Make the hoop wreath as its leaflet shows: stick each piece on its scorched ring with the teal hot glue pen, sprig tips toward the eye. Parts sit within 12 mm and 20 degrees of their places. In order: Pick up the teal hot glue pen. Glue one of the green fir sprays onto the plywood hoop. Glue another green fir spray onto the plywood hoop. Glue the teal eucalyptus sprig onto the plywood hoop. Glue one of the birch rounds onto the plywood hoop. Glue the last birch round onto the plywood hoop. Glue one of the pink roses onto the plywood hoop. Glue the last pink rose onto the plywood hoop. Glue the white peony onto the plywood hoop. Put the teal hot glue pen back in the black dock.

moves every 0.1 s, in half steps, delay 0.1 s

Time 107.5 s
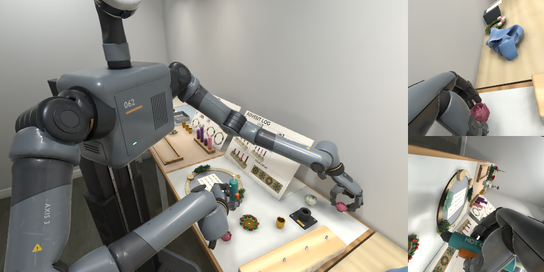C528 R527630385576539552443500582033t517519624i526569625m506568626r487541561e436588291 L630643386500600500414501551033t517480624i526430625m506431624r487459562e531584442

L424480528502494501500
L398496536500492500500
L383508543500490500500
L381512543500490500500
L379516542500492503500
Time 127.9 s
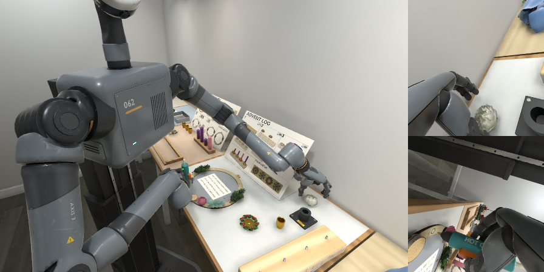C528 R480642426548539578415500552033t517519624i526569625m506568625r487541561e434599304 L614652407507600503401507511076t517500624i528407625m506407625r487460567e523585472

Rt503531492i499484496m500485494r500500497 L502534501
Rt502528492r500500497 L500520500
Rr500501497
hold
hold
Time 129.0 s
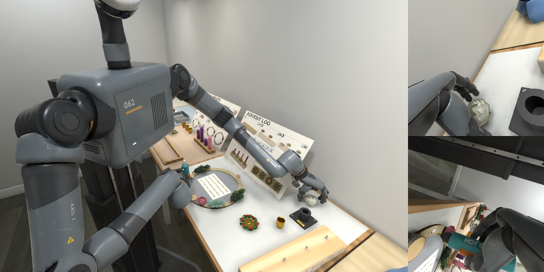C528 R481642426548539578415500552028t517522624i525568625m506566625r486543556e434600304 L614659408507600503401507511067t517495624i527411625m506412625r487460567e522587469

R504462491500502500500t501510498i500495499 Lt500495500i500504500m500505500
R521456468499506502500t500510498i500495499m500496499r500500501 Lt500495500i500504500m500505500
R537458443499512502500i500495499 Lt499496500i500504500m500505500
R552466417499518502500t500510499r500499502 Lt499496500i500504500m500505500
R562476399499520502500r500499502 Lt500496500i500504500m500505500
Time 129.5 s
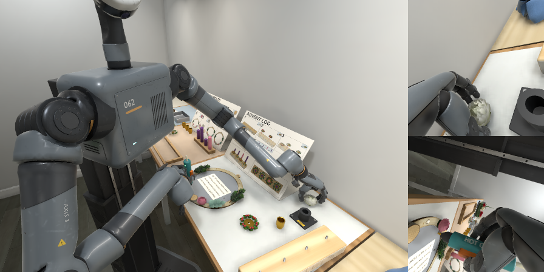C528 R485633420552540576417500556032t517520624i526569625m506568625r486543557e433595298 L614659408507600503401507511053t517488624i527417625m506420625r487460567e522587469

R567484393499522502500t501510499i500496499r500499502 Lt500501500i500505500m500500499
R567488393499522502500m500496498r500500502 Li500505500
R567494393500524500500t501510498 Lt500499500i500500499m500501500
R569500394501524498500r500500501 Lt501494500i500500499m500503500r500500498
R566506397502522497500 Lr500500497
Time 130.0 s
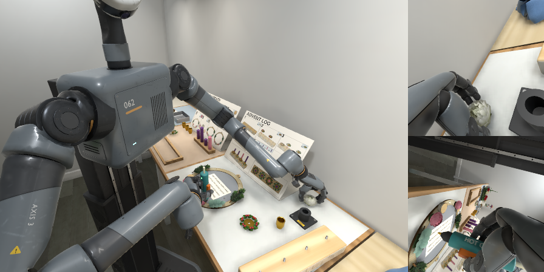C528 R503628391565542563430500572033t517519624i526570625m506568625r487542560e427584286 L614659408507600503401507511051t516489624i526422625m506422624r487460567e522587469

R559508407502520497500t500509499 L500496500r500500497
R547510427501516498500r500500501 L498478499t500496500i500502501m500503500r500500497
R531510451500510497500 L497460500r500499498
R516506475 L496448499i500502500
R503502492500502500500 L496450499
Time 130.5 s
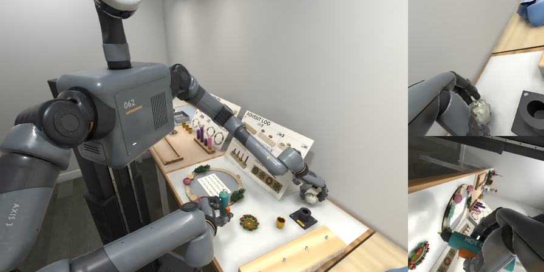C528 R517630369575539553442500582033t516519624i526570625m506568625r487542561e422582284 L614655408508600503401507511048t517486624i526421625m506423625r487459562e522586471

L496468499
L498488499
hold
hold
L481490496t500496499i500503500m500503499r500500499
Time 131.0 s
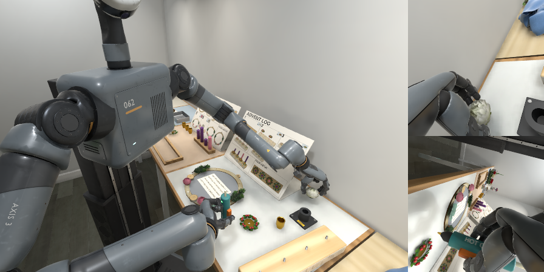C528 R518631368576539552443500582033t516519624i526570625m506568625r487542561e422582284 L613648407507600503401507511047t517486624i526421625m506423625r487459562e523584473

L457482488500502500500
L428480483500504500500e478496536
L403484483500506500500e471496543
L386490485500508500500
L380492488500508500500
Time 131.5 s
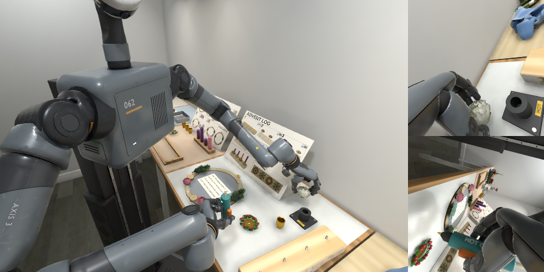C528 R518631368576539552443500582033t516519624i526570625m506568625r487542561e422582284 L599644404508600503401507514046t517485623i526423625m506424624r487459561e518583480

L376494492500508503500
L377496498500508503500e453496543
L374500501500510500500e452494541
L374500506500510500500e450492540
L376500510500508503500e449492539
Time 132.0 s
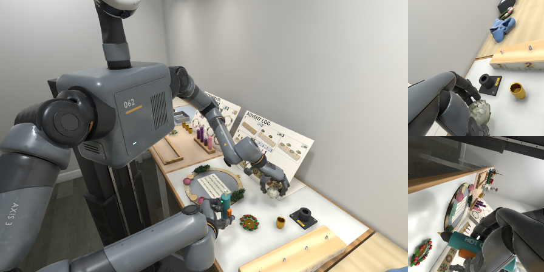C528 R518631368576539552443500582033t516519624i526570625m506568625r487542561e422582284 L566642403508600502403508521045t517485623i526423625m506424624r487459561e505583492

L378502514500508503500e448488536
L377502518502508501500e445484537
L377502521502510501500e443480537
L376504525500510500500e443474537
L379506529500508500500e445468537
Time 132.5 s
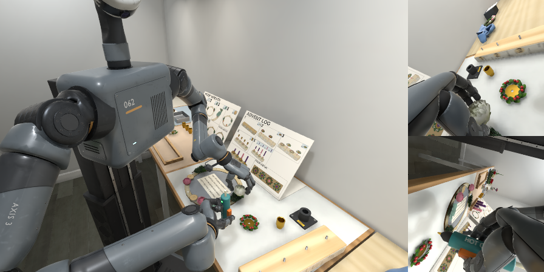C528 R518630368576539552443500582033t516519624i526570625m506568625r487542561e422582284 L533642407508600501405507529045t517485623i526423625m506425624r487459561e490580502

L381506533500508503500e448462533
L383508537500508503500e451456533
L385512541500508500500e456454529
L387514545500508500500
L397520548502508501500
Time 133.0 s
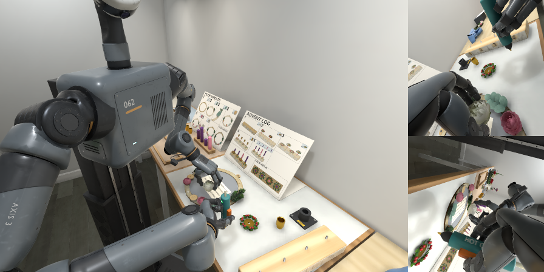C528 R518631368576539552443500582033t516519624i526570625m506568625r487542561e422582284 L502644416508600501407508535044t517485623i526423625m506425624r487459561e476569511

L411528546500508503500
L438540536
L466550522
L488548509500502500500
L498540503t499496500m500503500
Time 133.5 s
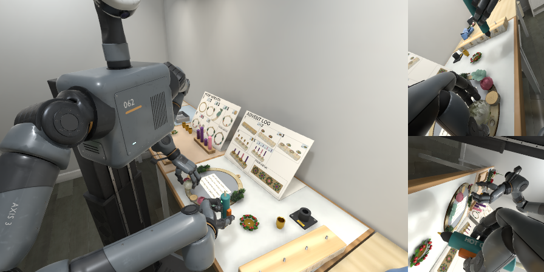C528 R518630368576539552443500582033t516519624i526570625m506568625r487542561e422582284 L482652426508600500409507540044t517484623i526423625m506425624r487459561e470563514

L500524500
hold
hold
hold
Lt501498500m500501500
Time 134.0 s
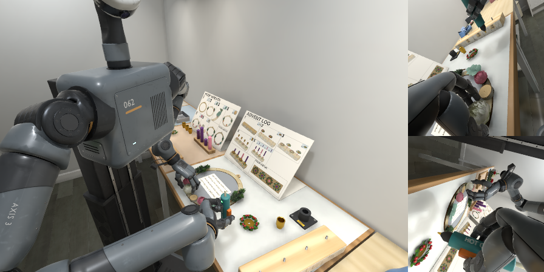C528 R518631368576539552443500582033t516519624i526570625m506568625r487542561e422582284 L481658426508600500409507541043t516484623i526423625m506425624r487459561e469566513

Lt500501500i500500501m500501500
Li500499500m500499500
Lt500502500i500498500m500498500
Lt500502500i500497500m500497500
Lt500503500i500497500m500497500
Rt502509499m500496499 Lt500508500i501492500m500490500r500500502
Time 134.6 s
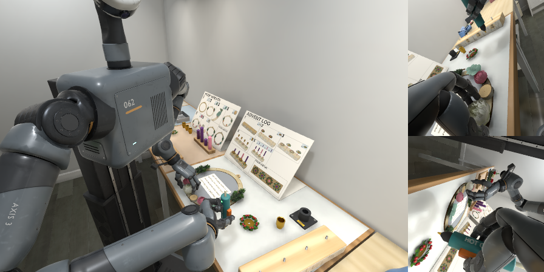C528 R518631368576539552443500582033t516519624i526570625m506568625r487542561e422582284 L481658427508600500409507541048t516487623i526421625m506423625r487459561e469566513

Lt501513500i501487500m500485500r500501504
Lt501510500r500501504
Lm500493500r500500503
Lr500500502
hold
L500490500e509496502
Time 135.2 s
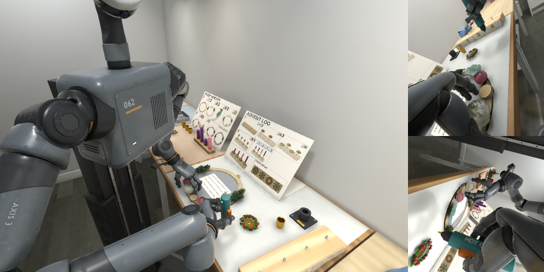C528 R518630368576539552443500582033t518519624i526570625m506568625r487542561e422582284 L481658426508600500409507541075t517499623i528408625m506407625r487460566e469566513

L500476500
Rt500509499 L502464504
L507458508
L519462522
L532474544
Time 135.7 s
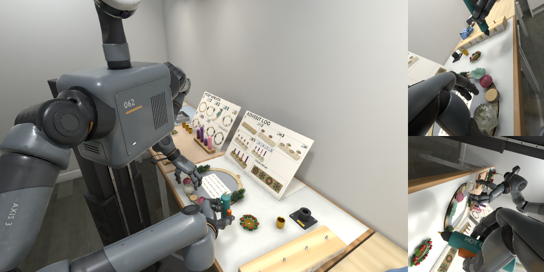C528 R518630368576539552443500582033t517519624i526570625m506568625r487542561e422582284 L482651427508600500409507541076t517499623i528408625m506407625r487460566e471561514

L529484564
L517488578
L492486581
L465484574
L453486557
